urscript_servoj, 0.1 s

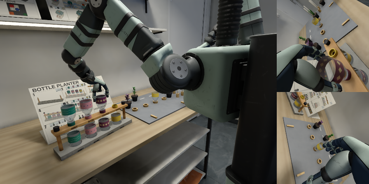R joints 170 -9 -46 121 -69 -34 -42, 388 -235 1133, 1 0 -100, 64 76 1, 81, tips 13 -10 103, 18 89 104, 3 90 105, -11 90 102. L joints 153 25 -40 103 -48 -38 -73, 429 376 1000, 2 2 -100, -53 85 1, 66, tips 13 0 105, 20 -78 105, 5 -78 105, -8 -34 55. Torso joints 711. Base. Camera -284 471 1218, 88 -38 -28, -41 -91 -5
servoj([2.9603, -0.1507, -0.7964, 2.1154, -1.1986, -0.5900, -0.7314]) # right
rq_move(0) # right
set_thumb([0.013, -0.010, 0.103]) # right
set_index([0.018, 0.089, 0.104]) # right
set_middle([0.003, 0.090, 0.105]) # right
set_ring([-0.011, 0.090, 0.102]) # right
servoj([2.6727, 0.4419, -0.6950, 1.8013, -0.8316, -0.6653, -1.2755]) # left
rq_move(46) # left
set_thumb([0.013, 0.000, 0.105]) # left
set_index([0.020, -0.078, 0.105]) # left
set_middle([0.005, -0.078, 0.105]) # left
set_ring([-0.008, -0.034, 0.055]) # left
set_torso([0.711])
set_base([0.000, 0.000, 0.0000])

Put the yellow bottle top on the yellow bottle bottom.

servoj([2.9610, -0.1502, -0.7979, 2.1168, -1.1988, -0.5906, -0.7332]) # right
servoj([2.7114, 0.4289, -0.6991, 1.7949, -0.8364, -0.6999, -1.2447]) # left
rq_move(29) # left
set_thumb([0.013, 0.004, 0.105]) # left
set_index([0.020, -0.082, 0.105]) # left
set_middle([0.005, -0.082, 0.105]) # left
set_ring([-0.008, -0.034, 0.056]) # left
set_base([0.000, 0.000, 0.0002])
